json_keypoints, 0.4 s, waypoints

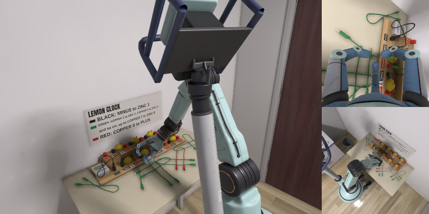R 433 100 101, 28 66 -69, 96 -26 14, 28, tips 0 -22 132, 19 11 133, -19 11 133. Base. Camera -300 563 697, 72 -60 -34, -65 -76 -4
{"arm": {"points": [398.7, 20.2, 184.5, 409.8, 106.1, 98.0, 455.9, 93.6, 105.0], "thumb": [0.0, -21.9, 132.3], "index": [19.2, 11.3, 132.8], "middle": [-19.1, 11.4, 132.8]}, "base": [0.0, 0.0, 0.000]}

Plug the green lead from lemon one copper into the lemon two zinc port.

{"arm": {"points": [419.2, 56.5, 178.5, 386.9, 139.8, 94.8, 430.0, 126.7, 78.9], "thumb": [0.0, -21.7, 132.3], "index": [19.2, 11.2, 132.9], "middle": [-19.0, 11.3, 132.8]}, "base": [-0.4, 0.0, 0.000]}
